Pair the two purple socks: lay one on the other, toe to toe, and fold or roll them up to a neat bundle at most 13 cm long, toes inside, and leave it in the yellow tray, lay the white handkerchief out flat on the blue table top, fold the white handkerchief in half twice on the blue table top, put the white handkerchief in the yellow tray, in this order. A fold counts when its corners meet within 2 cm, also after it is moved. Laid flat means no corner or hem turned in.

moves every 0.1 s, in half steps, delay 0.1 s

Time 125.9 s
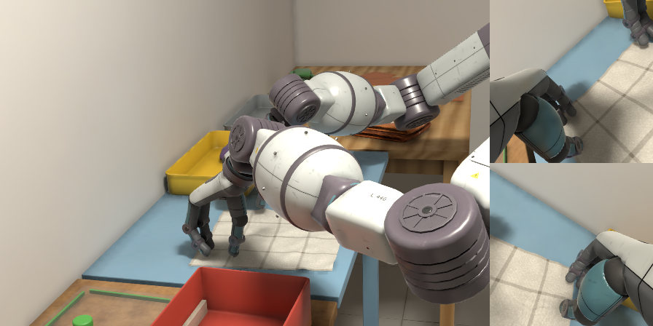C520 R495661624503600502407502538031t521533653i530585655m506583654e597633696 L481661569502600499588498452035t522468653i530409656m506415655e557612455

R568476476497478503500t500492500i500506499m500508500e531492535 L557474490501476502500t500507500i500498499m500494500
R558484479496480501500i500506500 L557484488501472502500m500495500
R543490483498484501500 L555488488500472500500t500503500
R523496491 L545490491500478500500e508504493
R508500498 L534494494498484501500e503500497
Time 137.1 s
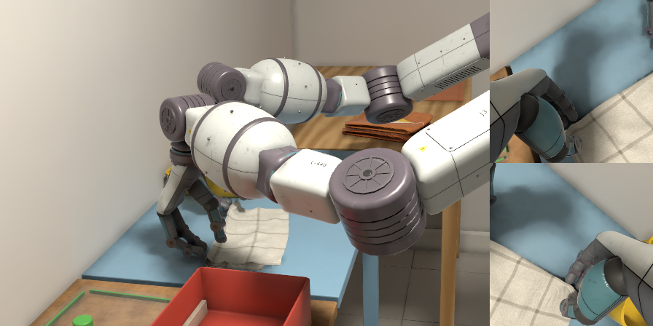C520 R483660625549587489415550519027t521534653i530581654m506582655e575623681 L472660572548587489585450482027t521466653i530418655m506419654e540610486

R478460504 L480462504
R485472504 L486472502
R492484502 L492484502
hold
hold
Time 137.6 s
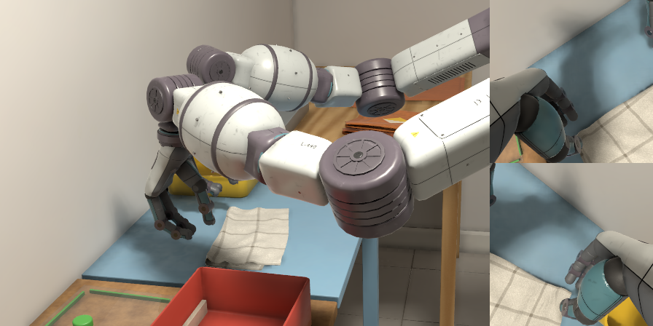C520 R479652625549587489415550519027t521534653i530581654m506582655e572620680 L468653573548587489585450481027t521466653i530418655m506419654e538605487

hold
R500500494499494502500 L505500496502506501500
R502500485497486505500 L512502492505516503500
R504500476495476506500 L519502488506524505500
R504502472496470507500 L522502483508528506500
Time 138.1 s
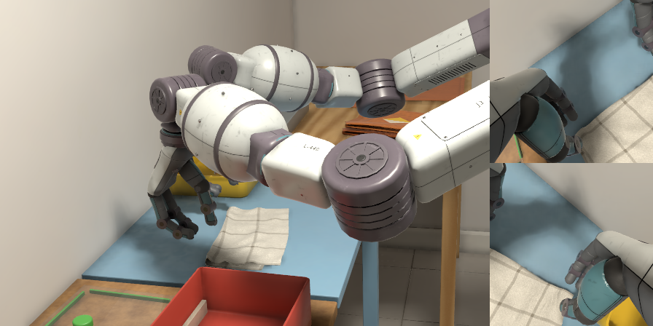C520 R479652623547588493413548509027t521534653i530581654m506582655e573621680 L471653571545588486583453471027t521466653i530418655m506419654e540607483

R504502470495468510500e503500503 L524502483510532505500
R504502470494468508500 L526502482510532505500
R504500470494468508500 L527502484508534506500
R506502469492468509500 L526504482508534506500
R504502470493466510500 L526502482510532505500
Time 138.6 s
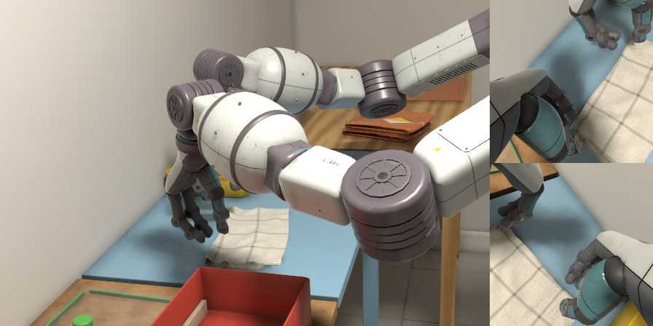C520 R480653615540591502411540479027t521534653i530581654m506582655e573621680 L477654566533592480573462443027t521466653i530418655m506419654e545609472

R504502472493466510500 L526504482510532505500
R506500469494468508500 L526504482508534506500e520500461
R504500470494468508500 L526502482508534506500
R504502470492466509500 L526502482509532504500
R506504471492468509500 L528504482509532504500
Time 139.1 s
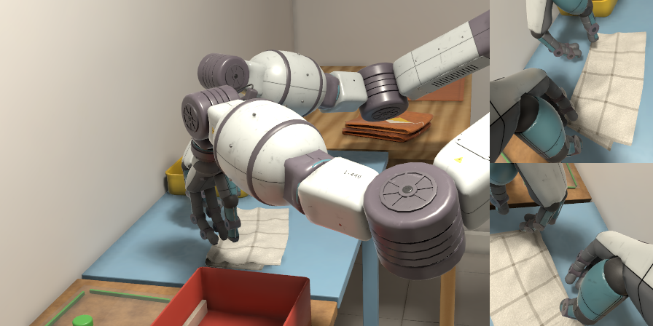C520 R480653607530595508419530449027t521534653i530581654m506582655e574623679 L484655561521596479553471420027t521466653i530418655m506419654e551610462

R506502471493468510500 L526502482510534505500
R506502469495468510500 L526502482510534505500
R506500469494466508500 L528504482508534506500
R504500472494466508500 L525504480508532506500
R504502472492468509500 L525504480509532504500
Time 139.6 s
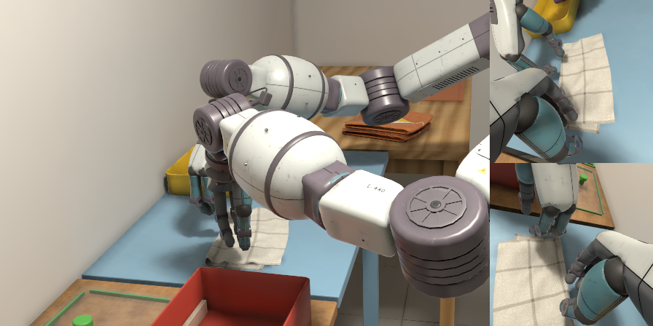C520 R481654598517598511440519423027t521534653i530581654m506582655e574625677 L491656556507598483523482404027t521466653i530418655m506419654e557612453

R506504469492468509500 L525504480509534504500
R503506460495466510500 L524508483508534506500
R503510447495466510500 L525514485508532506500
R504514434494468508500e484504467 L524520489508532506500
R502518429494470508500 L520522490507532504500
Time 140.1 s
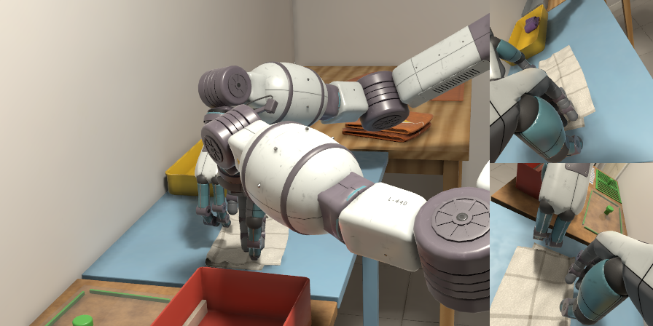C520 R482656586507599509463511408027t521534653i530581654m506582655e572627671 L497658553497599489496489401027t521466653i530418655m506419654e563613447

R501516433496476507500 L515520494507526504500
R502514449497482505500 L509516495505518503500
R500506473 L506510498
R500500494498498501500 L502504501500502500500
L501500502
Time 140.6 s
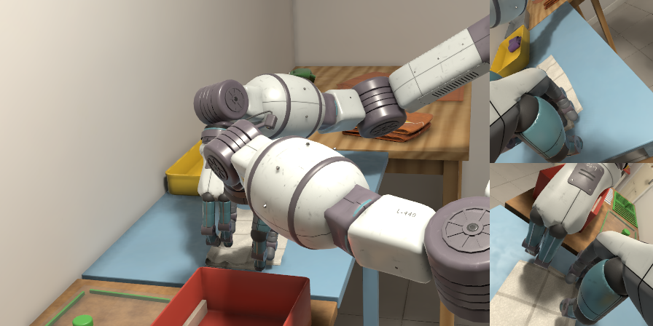C520 R482659575502600507476507403027t521534653i530581654m506582655e569628665 L499662552494600494482493402027t521466653i530418655m506419654e565615446

hold
R500504500 L500500500499500498500
R502514499 L499508498498500492500e492496507
R502524499 L497516497498500486500e487498512
R502528501 L498520499498500486500
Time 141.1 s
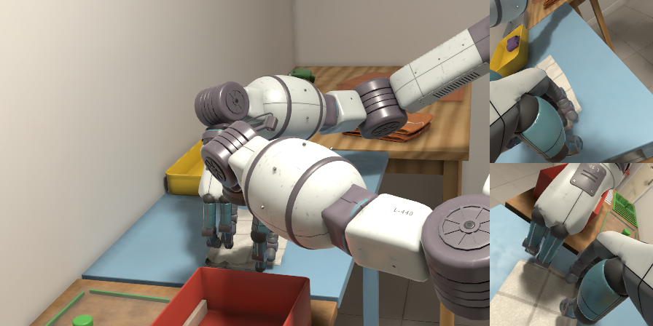C520 R482661575502600507476507403027t521534653i530581654m506582655e570629665 L499663551499600493481493402027t521466653i530418655m506419654e564615447

R502528501 L500522500497500490500
R502522499 L500518500498500494500
R500514500 L499514498
R500506500 L499510498
hold
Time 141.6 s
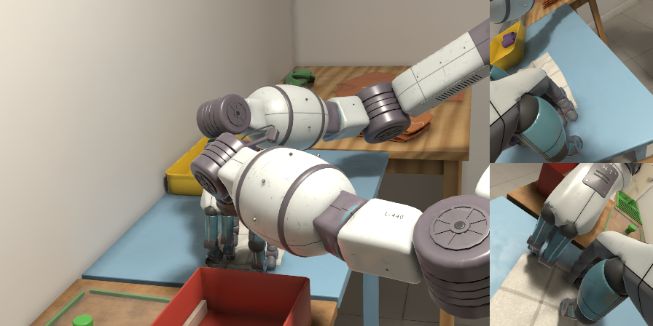C520 R483666575502600507475507403027t521534653i530581654m506582655e571631664 L500667552504600492481493402026t521466653i530419655m506420654e563616449

hold
R498500499
hold
Lm500498501
hold
Li499500500m500498502
R498500499
hold
Lm500497502
hold
R498502501 Li501500500
R496504501 Lm500496502
R492506500500504500500
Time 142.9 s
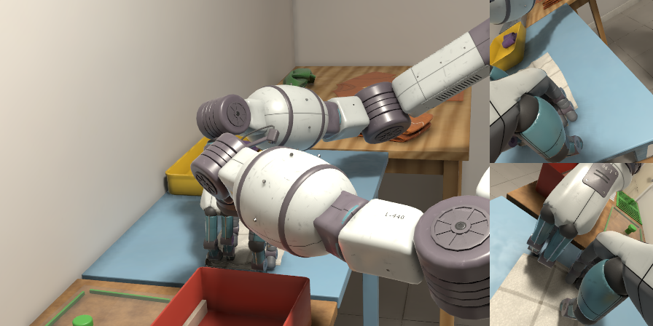C520 R482666575502600507475507403027t521534653i530581654m506582655e571631664 L499667552504600493481494402026t521466653i530419655m506420654e563616449

R483504499500508500500
R479504498500510500500 Lm500496502
R477504498500510500500
R477504498500510500500 Lm500496502
R479504498500510500500
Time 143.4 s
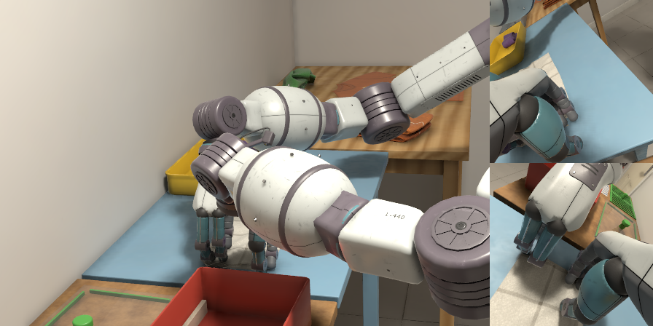C520 R477667574502600506468507406026t521534653i530581654m506581654e570631662 L499667551504600493481493402026t521466653i530419655m506419654e563616449

R483504499502508499500 Lm500495502
hold
Ri500501501
hold
Ri500502501 Lm499495503
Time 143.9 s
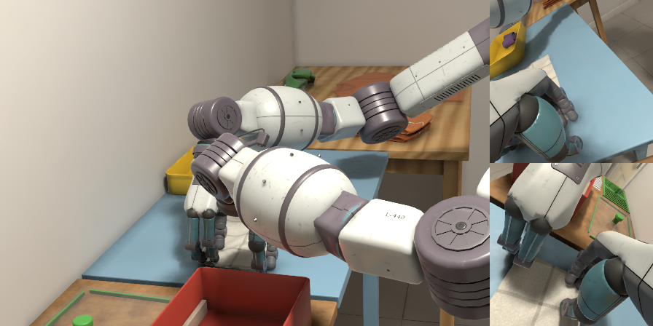C520 R475667574503600507464507407026t521534653i530580655m506581654e569630661 L499667551503600493481493402027t521466653i530419655m506419654e563616449

R498498501 L501504498
R501490502 L502494499
R502480506 L501484510
R504472513498498501500 L501474527500500500500
R506472527496494501500t500497500i500502499m500503500 L501470548502502501500t500503500i500496500m501499498
R512480542496492501500t500494500i500506499m500506500 L503476570503502503500t500507500i500493500m501497498
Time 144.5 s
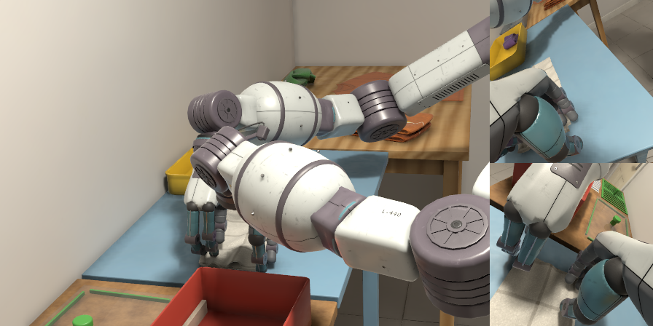C520 R476662576502600506465506406027t521534653i530582655m506581655e569629664 L500663555504600493481494402029t521466653i530419655m505414657e560616452

R513486552496492501500t500492500i500508500m500508500 L505484588503502503500t500508500i500492500m500495498
R514488556496492501500i500506500e519494544 L505488596505502503500m500496499e467508558
R514488556496490501500 L503488597505502503500
R516488554496490499500 L504488593505502503500
R513492546496492499500 L505492582505502503500
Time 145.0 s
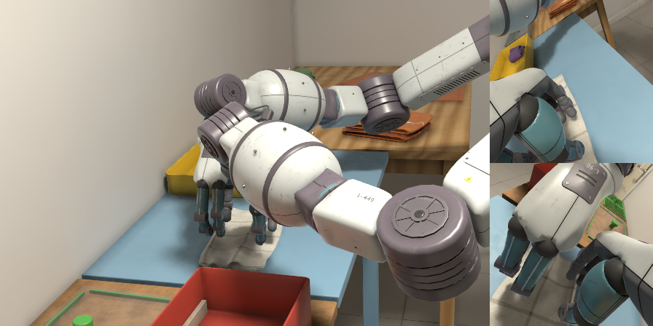C520 R480658590500600503474502404043t521526653i530590654m506590655e575628675 L501658580501600496479497402044t521474653i530410655m506410654e552618468

R511494537498494501500 L502492564505502503500
R507496523500496500500 L501494539
R503496510499498498500 L501498516
hold
R499500498500500500500
